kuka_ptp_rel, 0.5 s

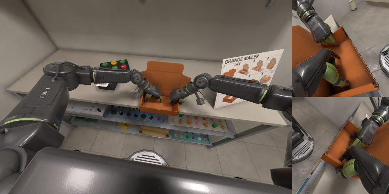R joints 85 44 -105 97 105 -49 -45, 442 -128 886, 1 -13 -99, 1 99 -13, 10, tips 14 29 124, 16 62 123, 6 46 60, -10 43 56, -22 42 51. L joints 82 29 -105 90 104 -38 -36, 457 10 876, 0 -1 -100, -8 100 -1, 56, tips 14 3 124, 15 -93 125, 6 -44 73, -10 -41 65, -22 -39 59. Torso joints 453. Base. Head 8 54. Camera 91 11 1413, 59 8 -80, 14 -99 0

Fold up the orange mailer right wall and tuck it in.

R: PTP_REL {A1 0.19, A2 -0.18, A3 -0.25, A4 -0.09, A5 0.07, A6 -0.08, A7 0.14}
R: GRIP(0.1)
R: SET_index({index_x 0.8, index_y 1.2, index_z 0.2})
L: GRIP(53.1)
